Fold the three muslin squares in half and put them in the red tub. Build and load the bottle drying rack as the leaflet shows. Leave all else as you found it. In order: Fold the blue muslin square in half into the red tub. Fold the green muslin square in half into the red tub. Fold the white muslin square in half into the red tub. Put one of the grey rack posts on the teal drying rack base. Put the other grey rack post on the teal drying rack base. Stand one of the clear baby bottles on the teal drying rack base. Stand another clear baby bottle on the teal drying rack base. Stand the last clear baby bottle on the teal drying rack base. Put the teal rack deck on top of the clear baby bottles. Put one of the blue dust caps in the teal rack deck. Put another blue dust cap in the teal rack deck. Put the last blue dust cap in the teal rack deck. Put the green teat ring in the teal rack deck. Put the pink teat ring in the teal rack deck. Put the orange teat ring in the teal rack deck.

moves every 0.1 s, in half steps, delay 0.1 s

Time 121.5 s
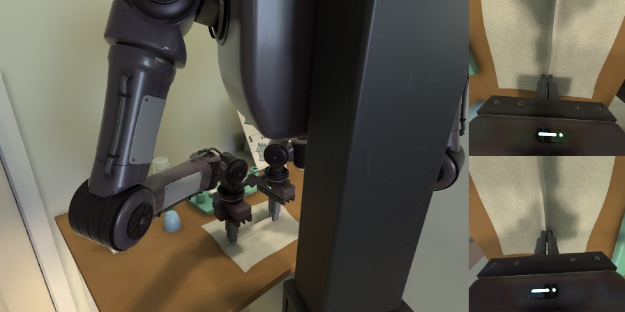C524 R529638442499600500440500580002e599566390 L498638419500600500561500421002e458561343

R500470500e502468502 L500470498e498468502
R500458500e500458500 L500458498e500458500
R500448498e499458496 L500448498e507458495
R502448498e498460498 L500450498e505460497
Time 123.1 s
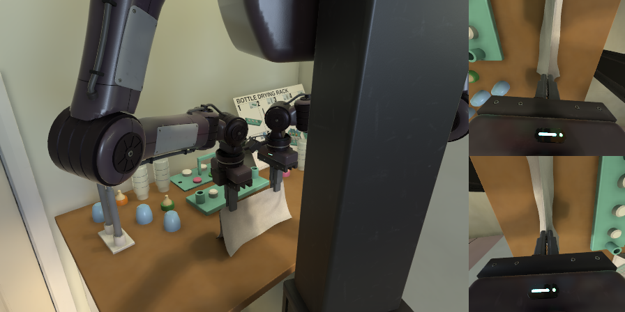C524 R529612442499600500440500580002e599541390 L498612419500600500561500421002e458536343

hold
hold
hold
hold
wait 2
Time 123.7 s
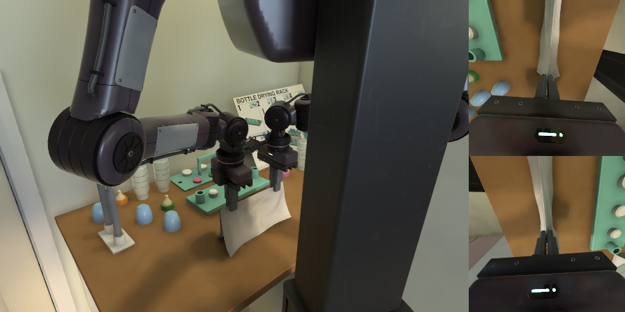C524 R529612442499600500440500580002e599541390 L498612419500600500561500421002e458536343

hold
R500498498502502500500 L500498502502502500500
R500496500 L497496504502504500500
R500494502504506503500 L494494509504506503500
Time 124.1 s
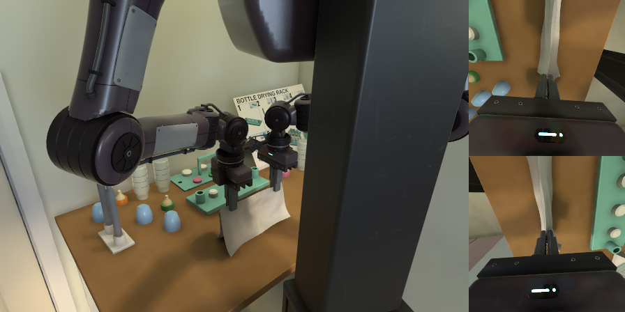C524 R529612442499600501440499580002e600541390 L498612419500600501560501420002e457536344

R497492504505510503500 L491492512505508503500
R495488503507512504500 L488488518507512504500
R495484505509514504500 L487486522509514504500
R495484505511516504500 L485484525511516506500
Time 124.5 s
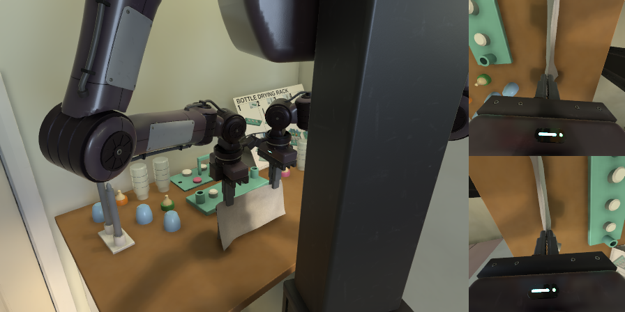C524 R528610443497600505447494584002e602540391 L495610423498600506553506416002e454535346

R494484507511516506500 L482484527511518506500
R494484507511518506500 L482484529511518506500
R494482507511518506500 L484482529511518506500
R494484507509516506500 L484482527509516504500
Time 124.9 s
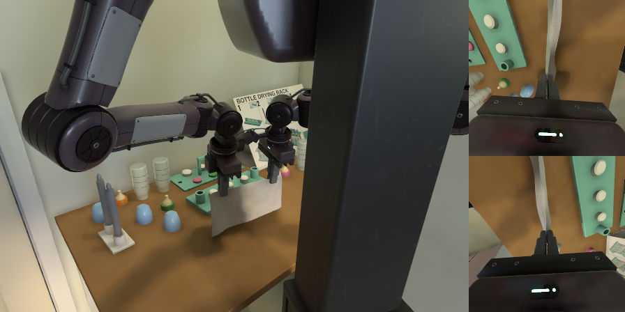C524 R526606446494599516461483590002e609539397 L491606430494599516539517410002e444533352

R494484507509516504500 L487484524509516504500
R497486505509512504500 L490488518509514506500
R497490504507510504500 L491490514507510504500
R498494500 L494492509504506501500
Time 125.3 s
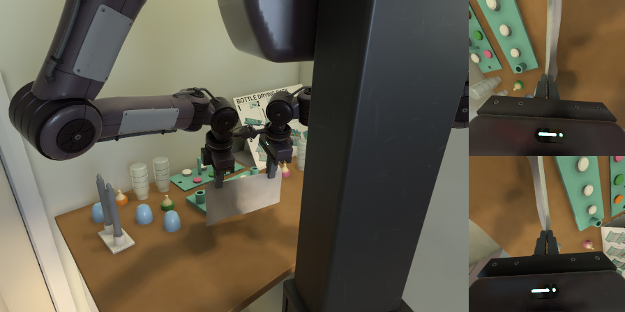C524 R525603447493597522470477593002e612537402 L488604435493597523529524407002e438531356

R500496500502504500500 L497496504502504500500
L500498502
R502498498 L500498500
hold
